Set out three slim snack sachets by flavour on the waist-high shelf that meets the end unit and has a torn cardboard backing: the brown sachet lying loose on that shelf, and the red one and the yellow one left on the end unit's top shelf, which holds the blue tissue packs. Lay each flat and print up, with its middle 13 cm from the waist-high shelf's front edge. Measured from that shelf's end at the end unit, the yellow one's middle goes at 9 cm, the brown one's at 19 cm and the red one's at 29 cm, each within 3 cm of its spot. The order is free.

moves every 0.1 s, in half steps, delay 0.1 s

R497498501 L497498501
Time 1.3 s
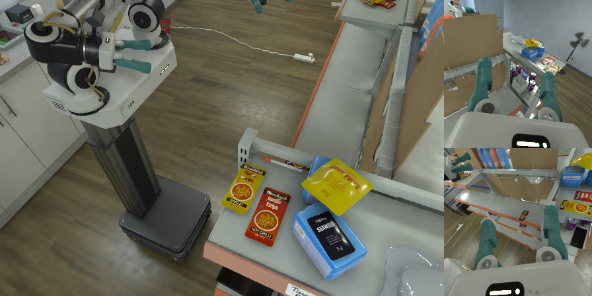C551 R458594393594529515516500401072e430581461 L531593447542507409410514459072e439556503

R497502501 L497502501
R497512501e500514500 L497512501e500514500
R496526500e500528500 L497526501e500528500
R496540500e500542500 L497540501e500542500
R498550499e500544500 L497548501e503546499
R498556499e500548500 L496554500e503548499
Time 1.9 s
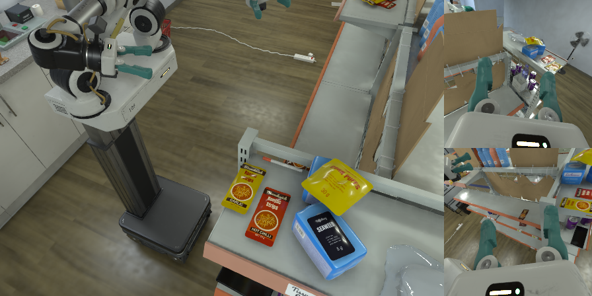C551 R458599393594529515516500401072e430585461 L531598447542507409410514460072e439560503

R497554501e500548500 L497552498e503548499
R497548501e502548501 L497548498e503548499
R497546501e500546500 L497546501e500546500
R497544501e501546498 L497544501e500546500
R496542500e500546500 L497542501e500546500
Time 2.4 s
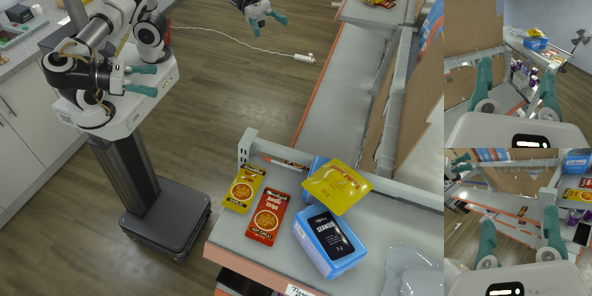C551 R458612393594529515516500401072e430597461 L531610447542507409410514459072e440572503

R496544500e500546500 L497542501e500546500
R497544501e500546500 L497542501e498546499
R497544501e500546500 L496544500e500546500
R497542501e500546500 L497542501e500544500
R497544501e500544500 L497542501e500546500
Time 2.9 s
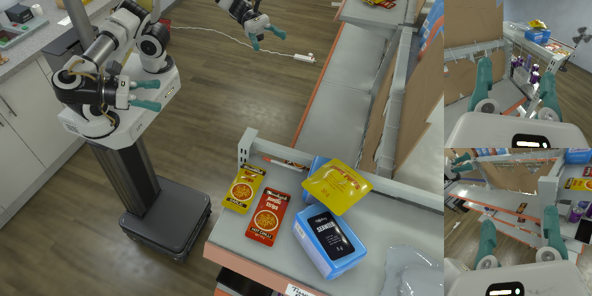C551 R458623393594529515516500401072e430608461 L531621447542507409410514460072e440583502

R497540501e500544500 L497538501e497546501
R497530501e498544499 L497532498e494546501
R497516498e498528499 L497516501e494530501
L497504501
R497500501 L497498501
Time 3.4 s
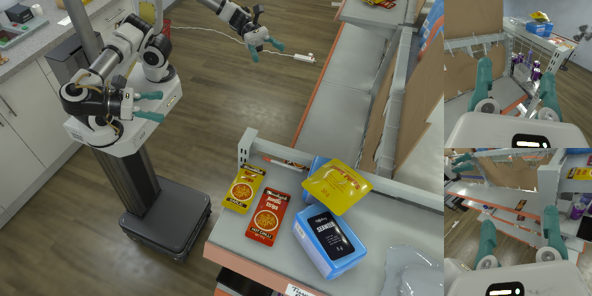C551 R458631393594530515516500401072e430619461 L531630447542507409410514460072e439593503

hold
hold
hold
hold
L498502499498500503500
L502510497492498514500
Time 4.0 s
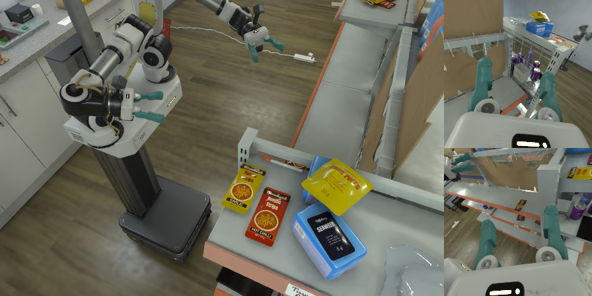C551 R458631393594529515516500401072e430619461 L531630447542507409410514459072e439593503

L507520493485496528500
L514532490475492544500
L518544486466490559500
L523556486456488574500e549510500
L526568485448484588500e558514505
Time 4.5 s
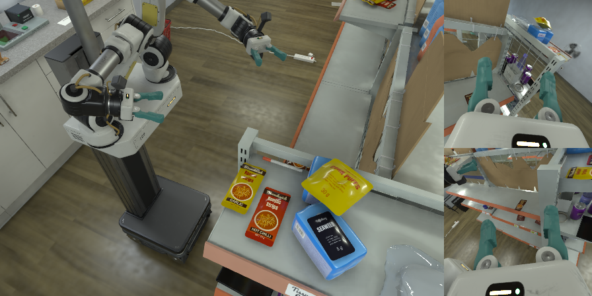C551 R458631393594529515516500401072e430619461 L534636445544505410412482456072e444594501

L529576492438480600500e565520509
L528584494426478612500e569526510
L527590498417476623500e574532517
L525596501406472630500e578540527
L520598505395468635500e577546536
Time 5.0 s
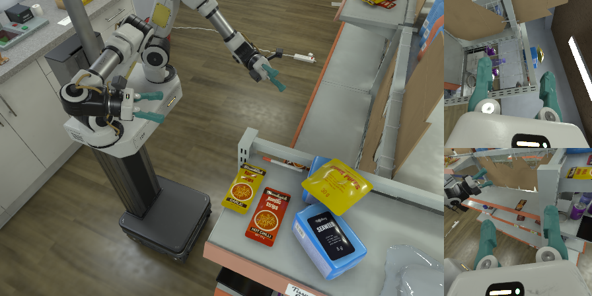C551 R458631393594529515516500401072e430619461 L541655442556500417471406481072e460599504

L514598511383464639500e573554545
L508592514373462640500e566558553
L502586515364458639500e561566561
L496576514359456636500e552570568
L490564513355452631500e543574571
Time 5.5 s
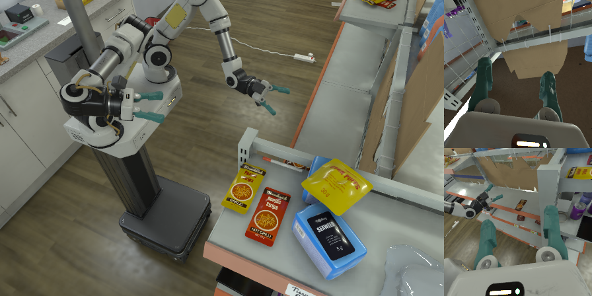C551 R458631393594529515516500401072e430619461 L546678444578505437559461571072e478613515

L485548512353448623500
L482534510353444616500
L482520510354442607500e511578573
L482506510361444600500e501576571
L482492510367446589500e493572564
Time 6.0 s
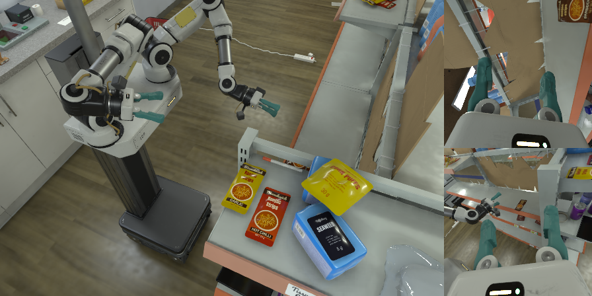C551 R458631393594529515516500401072e430618461 L543690447586527457493590542072e485631532

L485480509377448581500e488570561
L486474510386450573500e486564550
L489468510399456564500e483558543
L491466511412462554500e481550538
L493468512428468545500e482544533
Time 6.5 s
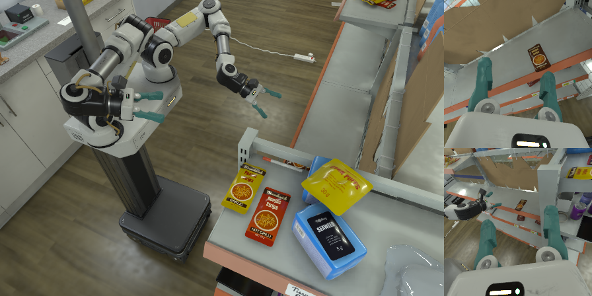C551 R458631393594529515516500401072e430619461 L539686450580542458441553439072e482647546

L493470512443474535500e484536526
L495478509458482526500e489524514
L497484505473488516500
L496492502487494506500
L497496501
